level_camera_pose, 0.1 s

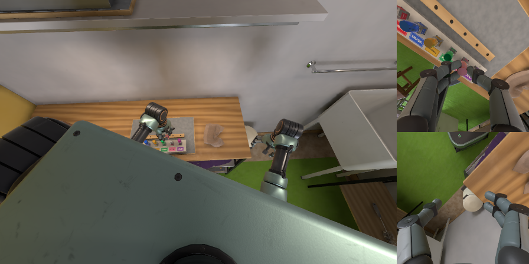R 342 702 234, 0 100 0, -76 0 65, 80, tips 0 -49 146, 12 48 146, -12 48 146. L -180 722 323, -2 100 -1, 77 2 63, 9, tips 0 15 145, 12 -11 147, -12 -12 146. Base. Head 22 64. Camera 865, 0 90 43, 100 0 0
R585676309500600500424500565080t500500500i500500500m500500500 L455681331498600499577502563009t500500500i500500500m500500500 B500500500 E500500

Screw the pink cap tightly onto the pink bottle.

L458684328498600498563503578000t500489496i500510496m500508497
